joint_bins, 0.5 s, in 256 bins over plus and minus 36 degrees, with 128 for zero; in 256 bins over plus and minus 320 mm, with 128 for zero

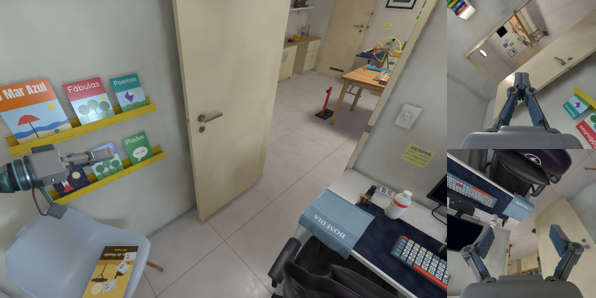R joints 150 70 -98 102 -70 115 -145, 361 -401 1383, 33 0 -95, 0 100 0, 96. L joints 89 99 -48 117 127 -48 38, 410 372 1416, 79 -59 -20, 25 59 -77, 0. Torso joints 423. Base. Head 11 38. Camera 78 21 1739, 77 15 -62, 19 -98 0

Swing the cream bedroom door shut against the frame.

128 128 128 128 128 128 128 255 128 128 128 128 127 128 129 0 128 140 148 126 128 128
